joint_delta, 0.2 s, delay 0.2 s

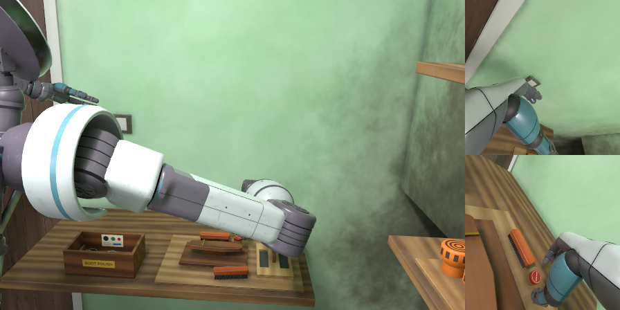R joints 56 61 -51 88 74 -41 -24, 746 -423 64, 14 -10 -99, 78 63 5, 40, tips 22 16 153, 21 99 154, 9 54 93. L joints 59 39 -10 117 70 -72 97, 707 157 559, 15 -97 -20, -92 -21 34, 119, tips 21 14 152, 30 -130 154, 6 -130 154. Torso joints 518. Camera -679 -621 811, 94 15 -29, 17 -98 3

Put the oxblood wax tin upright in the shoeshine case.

R493488491480501517485480t500514500i501485500m500500500 L500500501501500500501500
